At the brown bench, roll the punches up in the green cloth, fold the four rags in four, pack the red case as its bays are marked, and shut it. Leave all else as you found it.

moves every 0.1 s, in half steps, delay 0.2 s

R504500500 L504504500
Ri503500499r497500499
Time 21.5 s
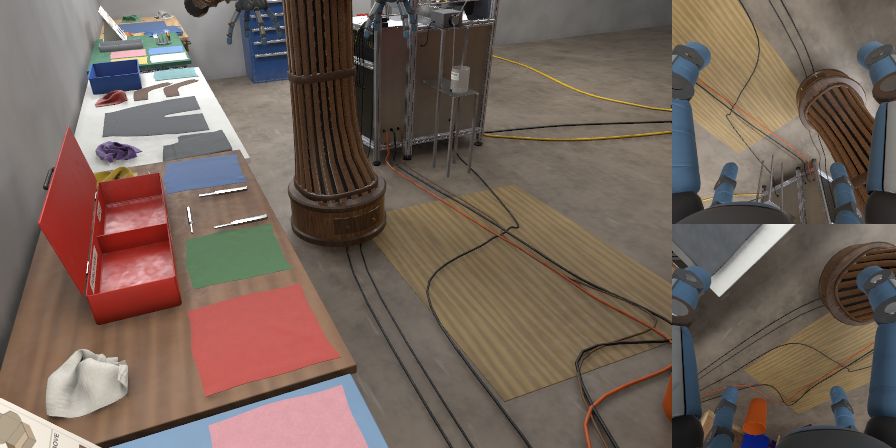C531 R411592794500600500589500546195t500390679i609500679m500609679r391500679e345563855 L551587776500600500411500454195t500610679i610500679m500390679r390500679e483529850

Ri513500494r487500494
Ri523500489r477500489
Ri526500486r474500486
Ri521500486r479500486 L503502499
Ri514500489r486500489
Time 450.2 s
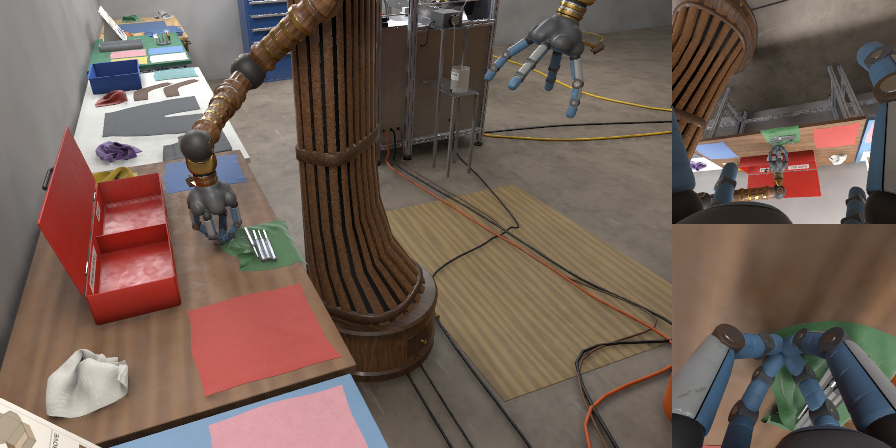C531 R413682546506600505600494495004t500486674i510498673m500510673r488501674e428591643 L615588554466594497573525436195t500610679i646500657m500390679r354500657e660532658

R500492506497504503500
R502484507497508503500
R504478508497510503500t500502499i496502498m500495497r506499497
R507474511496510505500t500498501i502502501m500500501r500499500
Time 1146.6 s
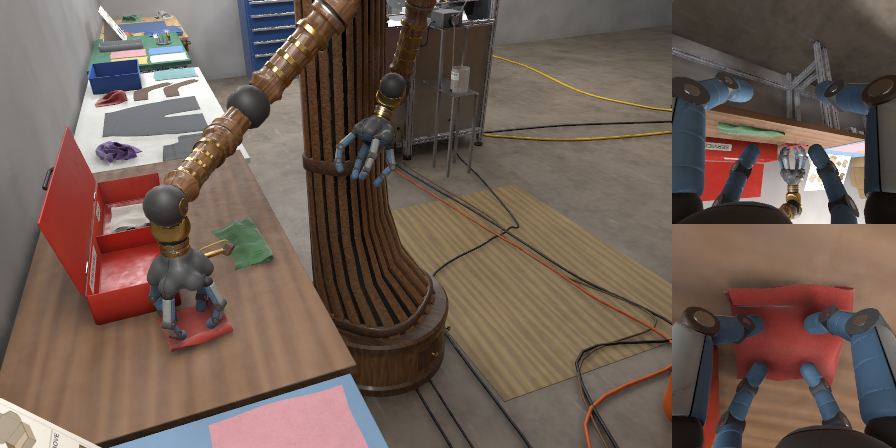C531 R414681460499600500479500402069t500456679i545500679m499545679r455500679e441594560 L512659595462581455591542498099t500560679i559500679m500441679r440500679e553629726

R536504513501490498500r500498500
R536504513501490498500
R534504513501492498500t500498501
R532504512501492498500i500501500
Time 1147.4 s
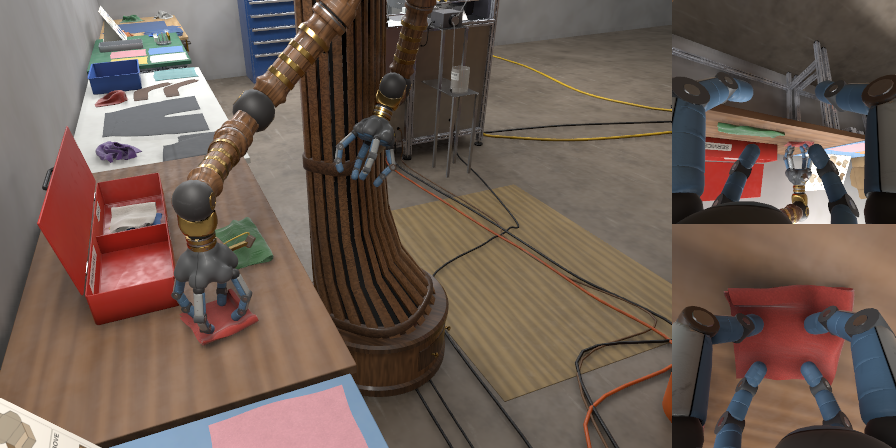C531 R426681465499600499491499400070t500455679i545500679m500544679r455499679e443598567 L512659595462581455591542498099t500560679i559500679m500441679r440500679e553629726

R505504504501498498500i500500499
R514504509501490498500
R522506515501482498500r499500500
R525506518501478498500
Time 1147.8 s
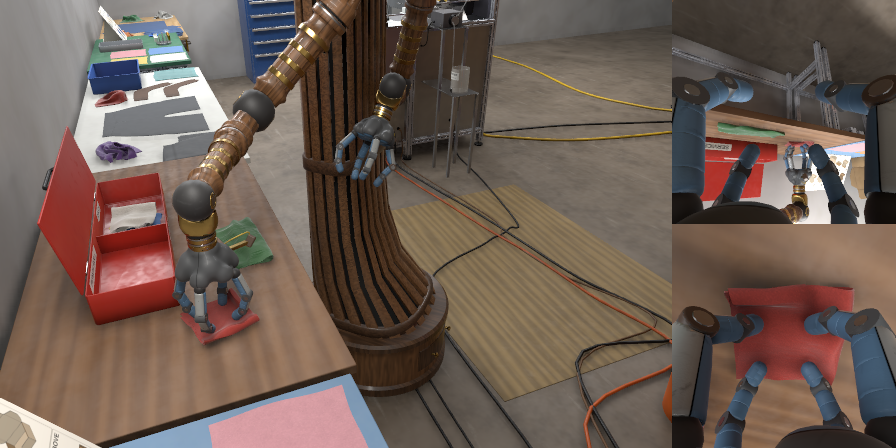C531 R427681465499600500493500400070t500455679i544500679m500545679r455500679e443598567 L512659595462581455591542498099t500560679i559500679m500441679r440500679e553629726

R526504521501476498500i500500501
R527504519501476498500r500499500e504510517
R525504518501476498500m500501500e505510515
R523504517501478498500r501500500
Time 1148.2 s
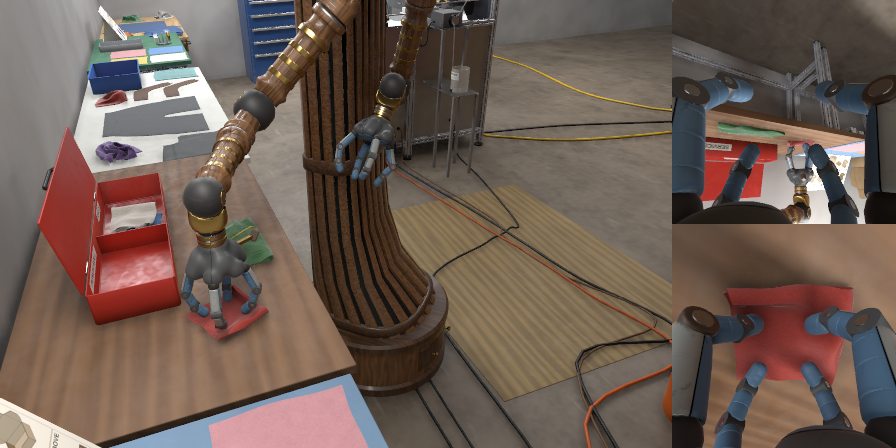C531 R431681468499600500510500400070t500455679i545500679m500545679r455500679e443599571 L512659595462581455591542498099t500560679i559500679m500441679r440500679e553629726

R525504518501478498500t500499500
R525504520501476498500
R526504521501476498500
R527504519501476498500m501501501
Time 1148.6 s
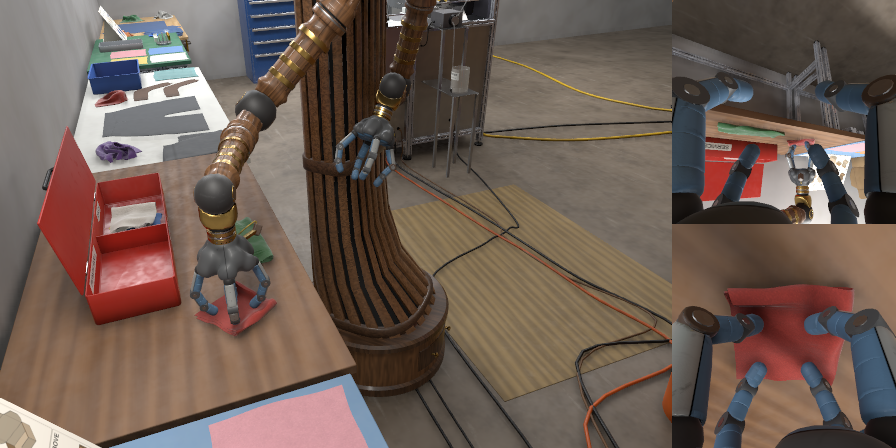C531 R436681471499600500526500404070t500455679i544500679m500545679r455500679e443601575 L512659595462581455591542498099t500560679i559500679m500441679r440500679e553629726

R525504518501476498500
R525504518501478498500i501500500
R525504518501478498500
R525504518503476499500
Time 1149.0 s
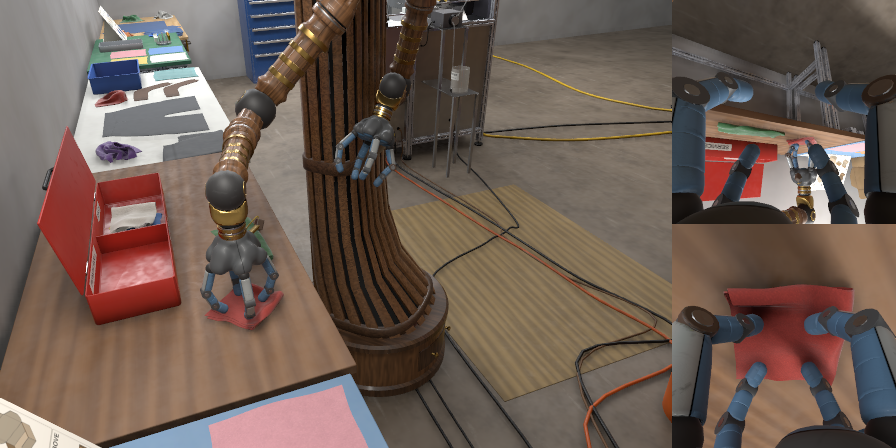C531 R441681475499600499543500410070t500455679i544500679m500545679r455500679e442601579 L512659595462581455591542498099t500560679i559500679m500441679r440500679e553629726

R525504518503476499500
R525504518501476498500
R525504520501478498500t500499501r501500500
R525504520503478499500
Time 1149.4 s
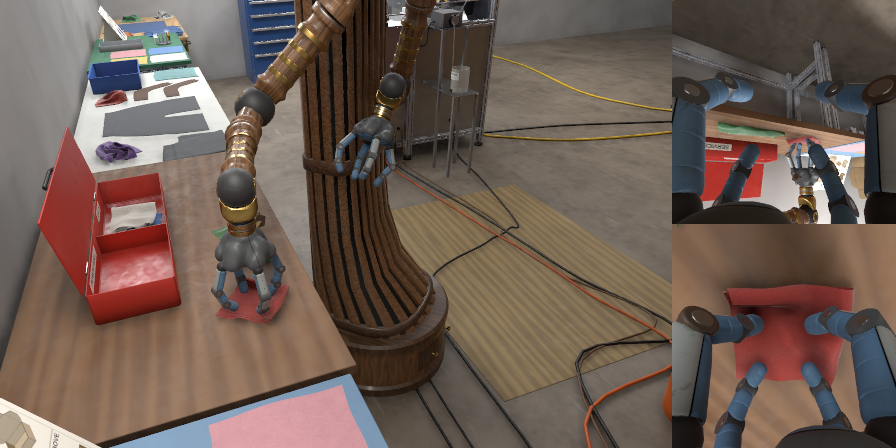C531 R445681478499600500558500419070t500455679i545500679m500545679r455500679e441601582 L512659595462581455591542498099t500560679i559500679m500441679r440500679e553629726

R525504518503476499500
R527504519501476498500
R525504518501476498500
R525504518501476498500
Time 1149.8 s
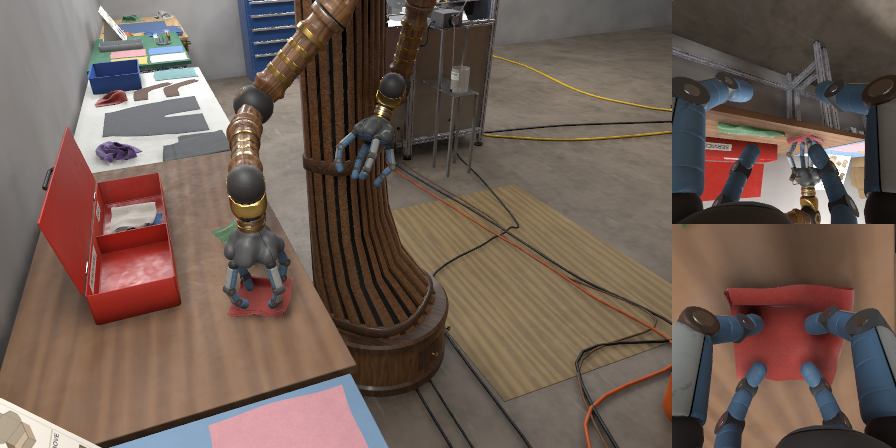C531 R449681481499600500570500428070t500455679i545500679m500545679r455500679e440600585 L512659595462581455591542498099t500560679i559500679m500441679r440500679e553629726

R525504518503476499500t500499500
R525504520503476499500
R525504520501476498500
R527504519501478498500
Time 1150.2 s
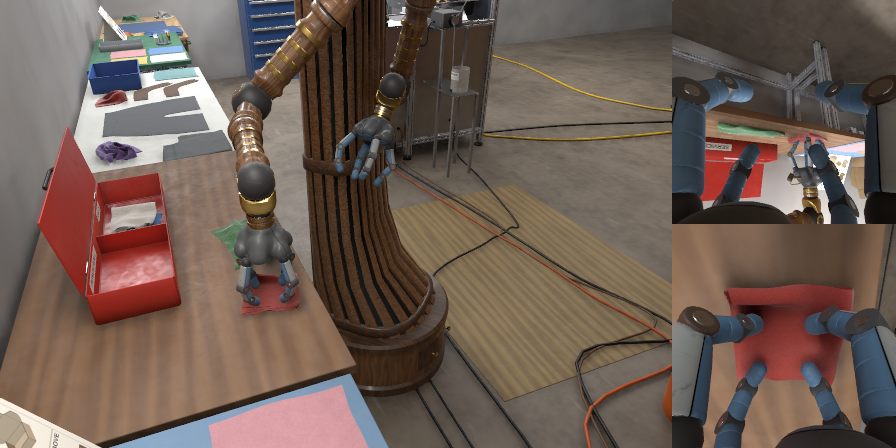C531 R454681485499600500582500443070t500455679i545500679m500545679r455500679e439599587 L512659595462581455591542498099t500560679i559500679m500441679r440500679e553629726

R527504519501478498500
R528504517r501501500
R528504517502496501500
R529504515
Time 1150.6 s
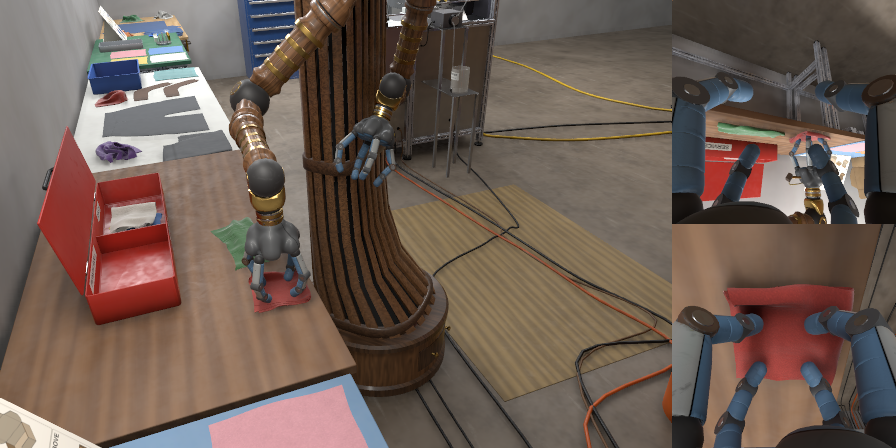C531 R459681489500600499590500457070t500455679i545500679m500544679r455499679e437597590 L512659595462581455591542498099t500560679i559500679m500441679r440500679e553629726

R529504515e512512509
R530504518r500501501
R530504518t500501500m501503501
R519504511r500502501
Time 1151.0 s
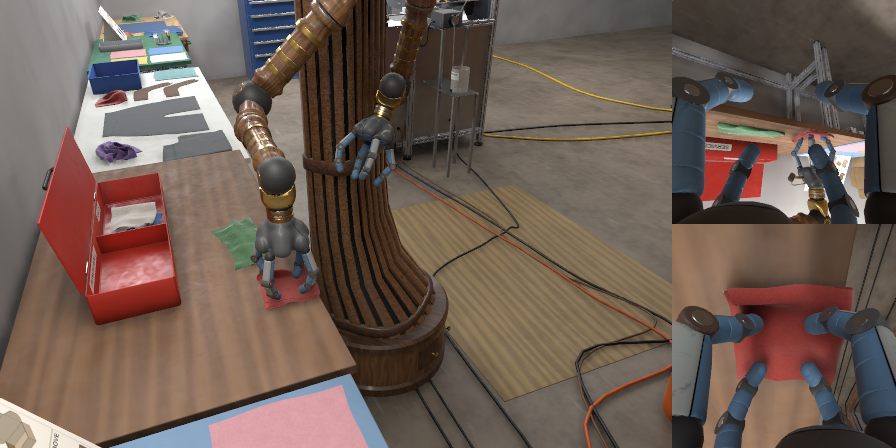C531 R465681491499600499591500458070t500455679i545500679m500544679r456500679e438599591 L512659595462581455591542498099t500560679i559500679m500441679r440500679e553629726

Rr500502500
hold
hold
R504488501t500499500m501503500
R504470501
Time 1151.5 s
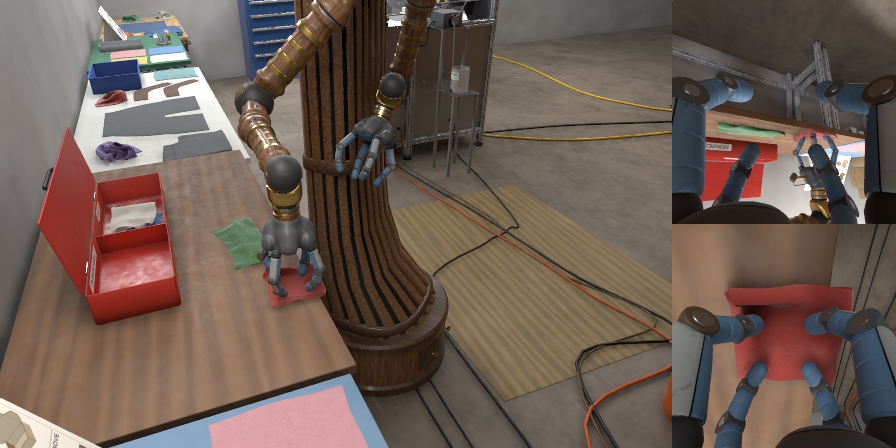C531 R467681493499600499590500457069t500456679i545500679m500545679r456500679e439600593 L512659595462581455591542498099t500560679i559500679m500441679r440500679e553629726

R504460501m500501500r500499500
R501460503m499498500
R501460503t500501500
R505462504t500497500i503500500m499501500r497500500
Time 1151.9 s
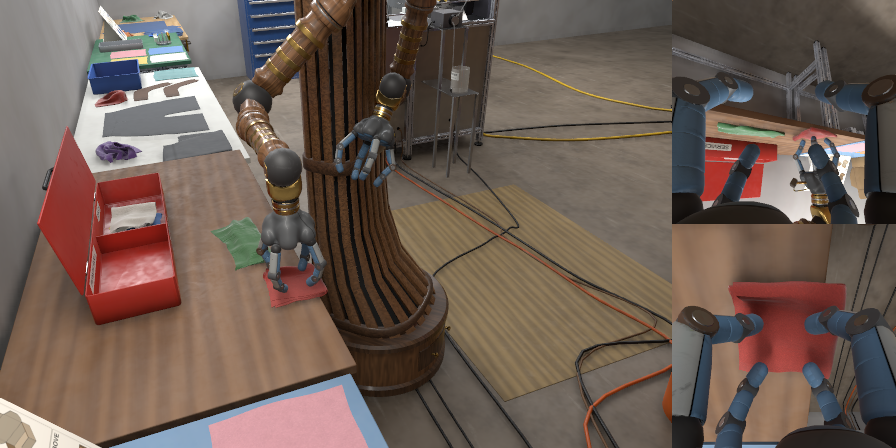C531 R468676493500600500591500458073t500455679i545500679m501547679r455501679e438599593 L512659595462581455591542498099t500560679i559500679m500441679r440500679e553629726

R522474508496498511500
R541486517491498524500t500498500m500502500
R552492521489500528500t500496500i505500500m500505500r495500500
R554492522489502528500t500498500i503500500m500503500r497500500
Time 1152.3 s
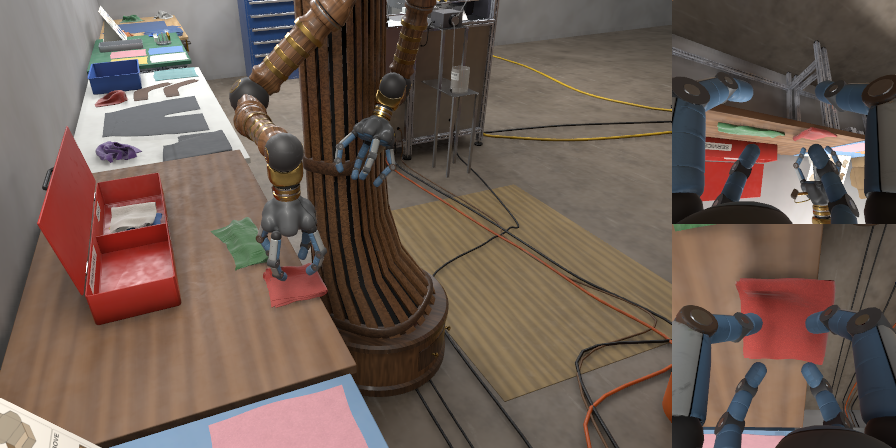C531 R469668494497600499591503458074t500453679i547500679m500547679r453500679e436597592 L512659595462581455591542498099t500560679i559500679m500441679r440500679e553629726

R552494521491500529500t500494500i506500500m500507500r493500500
R547494522491500529500r495500500
R531496514494500517500
R511498506498500506500
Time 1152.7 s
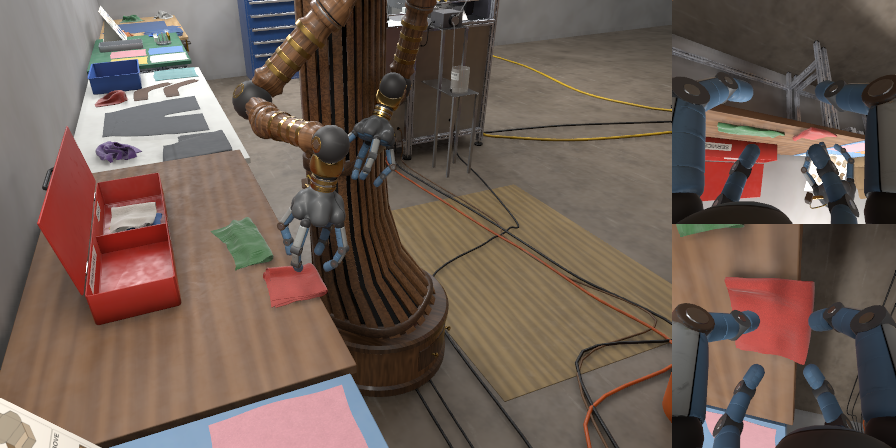C531 R479667498475596491588518457083t500449679i551500679m500551679r449500679e439599591 L512659595462581455591542498099t500560679i559500679m500441679r440500679e553629726

hold
hold
hold
hold
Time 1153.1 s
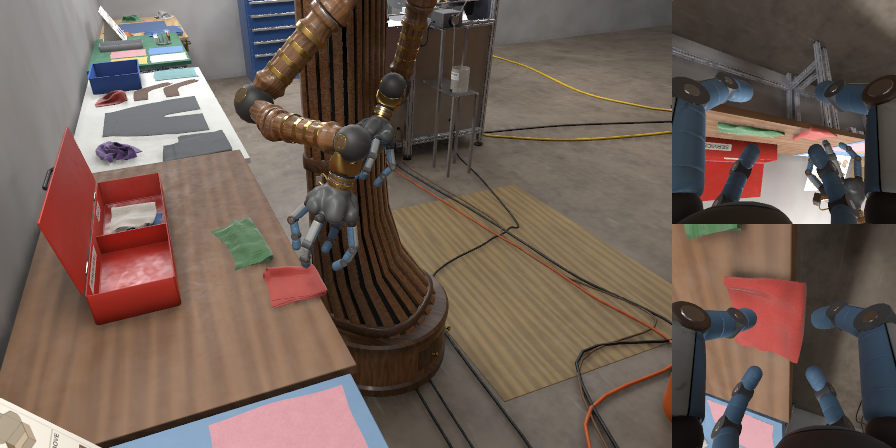C531 R483666500468594488587524456090t500446679i554500679m500555679r445500679e440600588 L512659595462581455591542498099t500560679i559500679m500441679r440500679e553629726

hold
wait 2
R509510505496500511500t500498500i502500500m500501500r498500500
R516522508491500524500i503500500m500502500
R521528508489500530500t500497500i503500500m500503500r497500500
